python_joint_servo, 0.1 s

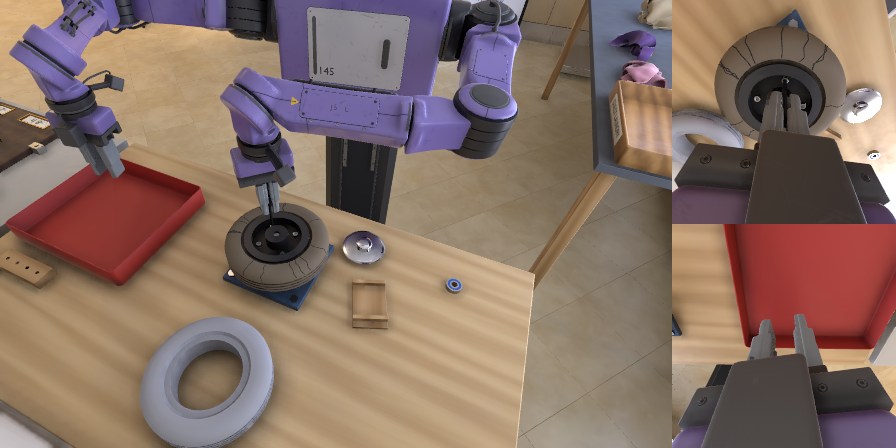R joints 115 86 69 112 -49 -114 63, 431 -420 171, 0 0 -100, 0 -100 0, 25. L joints 85 3 95 86 -56 -116 -25, 430 -99 145, 0 0 -100, -55 83 0, 8. Torso joints 713. Base. Camera 898 123 637, -67 -13 -73, -22 98 2
right.servo_j([2.007, 1.508, 1.209, 1.947, -0.858, -1.998, 1.093])
right.gripper.move(0.025)
left.servo_j([1.487, 0.044, 1.666, 1.499, -0.981, -2.028, -0.429])
left.gripper.move(0.008)
torso.move(0.713)
base.move(0.000, 0.000, 0.000)

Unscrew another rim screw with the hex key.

right.servo_j([2.005, 1.508, 1.208, 1.947, -0.862, -1.994, 1.091])
left.servo_j([1.594, 0.060, 1.558, 1.517, -0.942, -1.891, 0.225])
left.gripper.move(0.000)
torso.move(0.715)
